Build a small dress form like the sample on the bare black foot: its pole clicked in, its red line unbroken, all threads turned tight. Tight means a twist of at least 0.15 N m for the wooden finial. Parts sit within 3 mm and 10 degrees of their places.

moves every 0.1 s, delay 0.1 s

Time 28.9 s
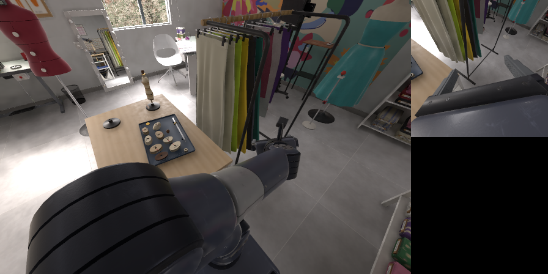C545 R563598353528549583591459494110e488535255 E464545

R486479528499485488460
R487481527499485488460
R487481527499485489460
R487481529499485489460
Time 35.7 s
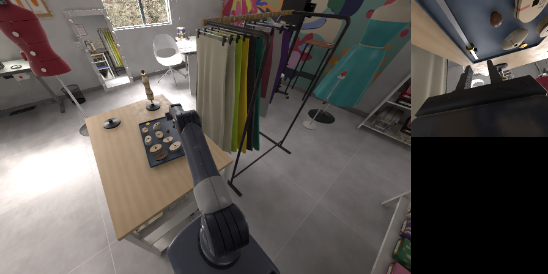C545 R440670467471574560410500456036e485593360 E464545

B523473504
B519478503
B510489502
hold
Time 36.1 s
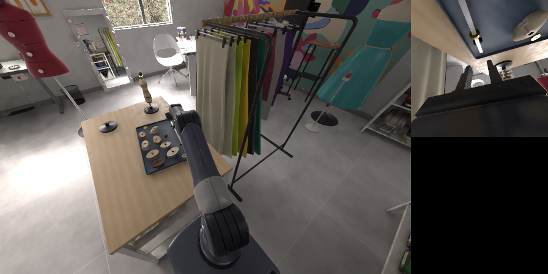C546 R440671466470575560410499456036e484593357 E464545

hold
hold
hold
hold
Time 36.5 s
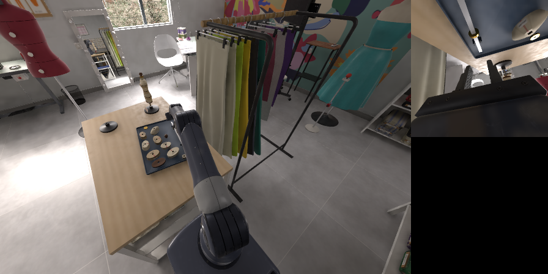C546 R440670466471574560410500456036e484593358 E464545

hold
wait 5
R502508494
R503517490
R503523488
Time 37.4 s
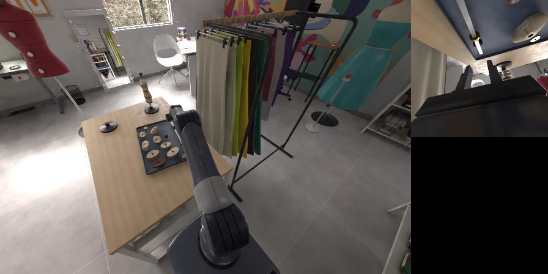C546 R440674464471575560410500456036e484592358 E464545

R504526488
R504528488500501500500
R503527490
R501524494
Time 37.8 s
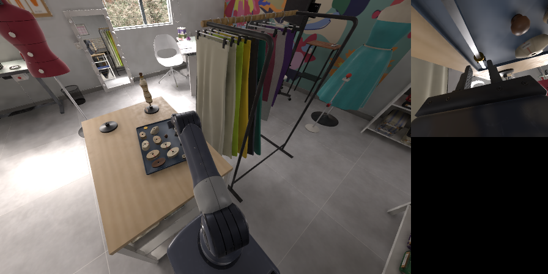C546 R442686460471575560410500457036e484595359 E464545

R501519497
R501511498
R501503499
hold
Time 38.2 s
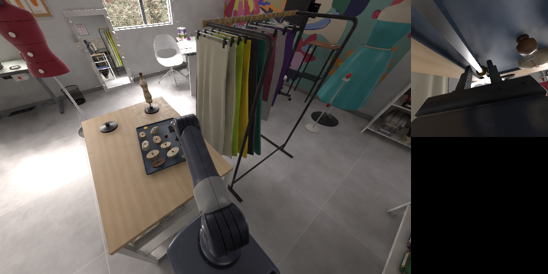C546 R442692459471574560410500457036e483599359 E464545

hold
hold
R500499499500500500464
hold
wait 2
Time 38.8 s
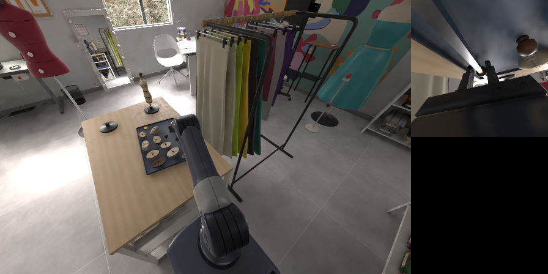C546 R442692459471575560410500457019e483599359 E464545

hold
hold
R501493499
R501481499
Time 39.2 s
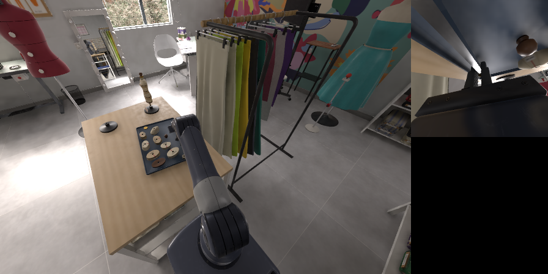C546 R442692459471575560410500457010e483598359 E464545

R501471500
R501469500
R500477499
R500489499
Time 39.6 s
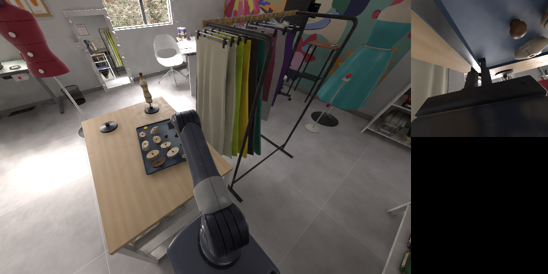C546 R442680459471574560410500457010e484590357 E464545

hold
hold
E508500
E531500
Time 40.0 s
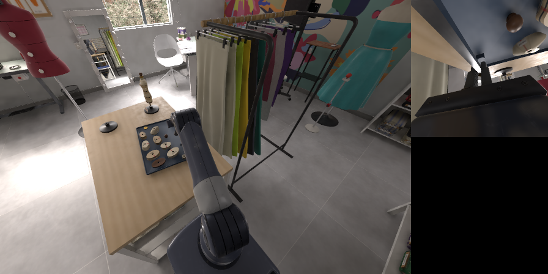C546 R443680459472575560409500458010e485590357 E464545

E564500
E595500
E614500
E616500
